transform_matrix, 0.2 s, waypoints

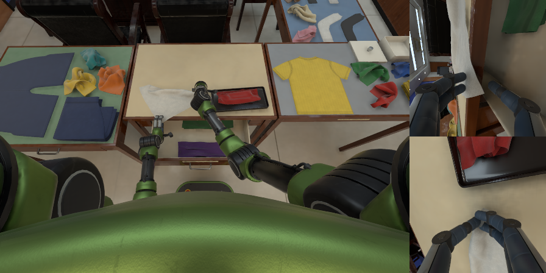R 674 20 820, 43 0 -90, -90 0 -43, 0, tips 0 -4 143, 12 4 144, -12 8 146. L 523 255 767, 94 0 -35, -35 0 -94, 38, tips 0 27 145, 12 -28 146, -12 -28 146. Base. Head 0 69. Camera 89 1 1638, 36 0 -93, 0 -100 0
right matrix: 0.003 -0.902 0.432 0.674 -1.000 -0.004 -0.003 0.020 0.005 -0.432 -0.902 0.820; gripper: 0.000; thumb: 0.000 -0.004 0.143; index: 0.012 0.004 0.144; middle: -0.012 0.008 0.146
left matrix: 0.004 -0.346 0.938 0.523 -1.000 -0.003 0.003 0.255 0.002 -0.938 -0.346 0.767; gripper: 0.038; thumb: 0.000 0.027 0.145; index: 0.012 -0.028 0.146; middle: -0.012 -0.028 0.146
base: 0.000 0.000 0.000
head: 0.000 1.198

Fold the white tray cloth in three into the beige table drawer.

right matrix: 0.006 -0.905 0.426 0.675 -1.000 -0.007 -0.001 0.020 0.004 -0.426 -0.905 0.820; gripper: 0.001; thumb: 0.000 0.003 0.140; index: 0.012 0.000 0.142; middle: -0.012 0.000 0.142
left matrix: 0.003 -0.348 0.938 0.521 -1.000 -0.003 0.003 0.255 0.002 -0.938 -0.348 0.774; gripper: 0.026; thumb: 0.000 0.021 0.145; index: 0.012 -0.022 0.146; middle: -0.012 -0.022 0.147
head: 0.006 1.198
